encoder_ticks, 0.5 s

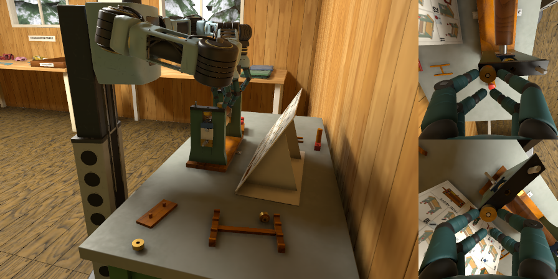R joints 74 26 -77 118 -100 102 149, 360 -32 244, 0 0 -100, -50 87 0, 29, tips 19 -22 130, 19 23 131, -19 10 127, -19 -10 127. L joints 99 67 -101 117 -88 86 -149, 426 267 243, 0 0 -100, -95 32 0, 29, tips 19 22 131, 19 -23 131, -19 -9 128, -19 10 127. Torso joints 762. Base. Camera 327 -1010 481, -2 93 -36, 100 2 1
2892,2348,1176,3389,908,3206,3740,29,19,-22,130,19,23,131,-19,10,127,-19,-10,127,3173,2806,899,3377,1043,3025,353,29,19,22,131,19,-23,131,-19,-9,128,-19,10,127,762,0,0,2048

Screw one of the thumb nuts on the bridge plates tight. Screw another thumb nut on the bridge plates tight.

2925,2335,1133,3416,927,3177,2986,33,19,-24,131,19,24,132,-19,24,130,-19,-24,130,3163,2833,905,3437,1032,3025,1192,33,19,24,131,19,-25,131,-19,-24,131,-19,24,131,765,0,0,2048
